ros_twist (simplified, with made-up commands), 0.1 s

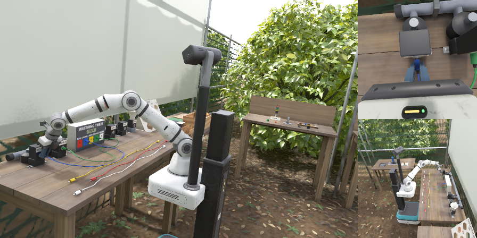R 652 456 68, 43 2 -90, 7 -100 1, 12. Base. Camera -535 1355 620, 42 -88 -21, -89 -45 11

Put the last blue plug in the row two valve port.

twist: {linear: {x: 0.034, y: 0.000, z: 0.001}, angular: {x: 0.00, y: 0.00, z: 0.00}}
gripper: {position: 0.000}
cmd_vel: {linear: {x: 0.000, y: 0.000}, angular: {z: 0.00}}
